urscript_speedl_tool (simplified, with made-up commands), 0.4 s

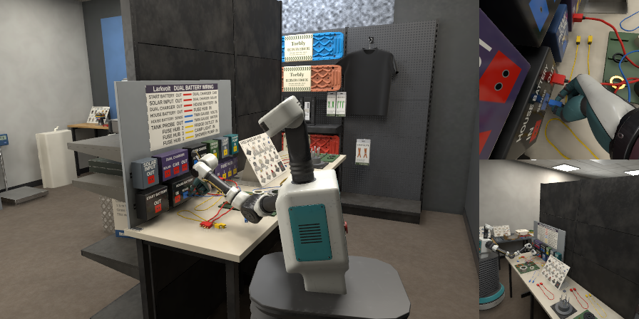R -248 526 1647, -68 73 0, 41 38 83, 1, tips 15 36 124, 16 59 125, 7 46 63, -10 43 56, -22 42 51. Base. Camera 1453, 0 21 98, 100 2 0

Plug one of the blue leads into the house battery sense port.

speedl(in_tool([0.000, 0.000, 0.000, 0.00, 0.00, 0.00]), a=5)
rq_move(255)
set_thumb([0.000, 0.000, 0.000])
set_index([0.000, 0.000, 0.000])
set_middle([0.000, 0.000, 0.000])
set_ring([0.000, 0.000, 0.000])
set_little([0.000, 0.000, 0.000])
set_base([0.000, 0.000, 0.000])
